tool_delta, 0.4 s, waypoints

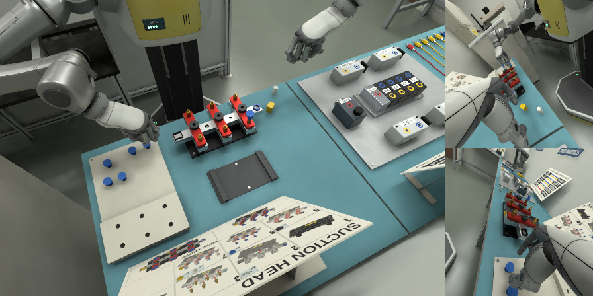R -224 582 382, 0 100 0, 100 0 -9, 27, tips 14 21 134, 17 81 135, 7 47 80, -11 44 71. L 232 490 596, 0 100 0, 90 0 43, 28, tips 15 -20 122, 16 -82 123, 7 -47 80, -11 -43 71. Base. Camera 642, 0 86 51, 100 0 0

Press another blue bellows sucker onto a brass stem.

R501500520500500500488t502510500i500490500m500500500r500500500 L500500500500500500501t500501500i500500500m500500500r500500500 B500500500
